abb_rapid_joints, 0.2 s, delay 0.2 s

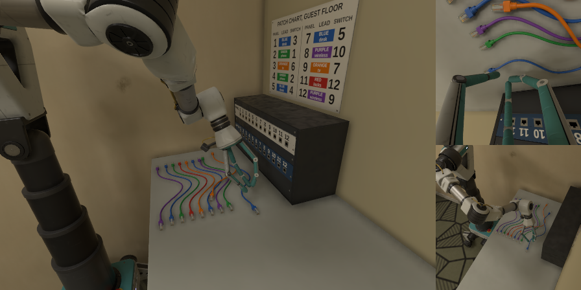R joints 86 25 -126 98 57 -71 52, 624 -161 871, 30 -32 -90, 79 61 5, 15, tips 0 -28 200, 6 4 199, -6 3 199. Torso joints 482. Base. Camera 395 -685 1262, 22 89 -40, 96 -27 -6
MoveAbsJ [86.0,24.7,-125.5,98.0,56.6,-71.0,52.0], vmax, fine, tool0;
g_MoveTo 15.3;
Set_thumb [0.0,-28.4,199.6];
Set_index [5.7,3.6,199.4];
Set_middle [-6.2,3.4,199.4];
Set_torso [482.2];
Set_base [0.0,0.0,0.0];

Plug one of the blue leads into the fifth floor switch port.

MoveAbsJ [85.5,25.9,-125.5,102.1,48.8,-66.4,39.3], vmax, fine, tool0;
g_MoveTo 14.3;
Set_thumb [0.0,-28.3,199.7];
Set_index [5.0,3.5,199.2];
Set_middle [-5.1,3.5,200.0];
Set_base [0.0,-0.1,0.0];
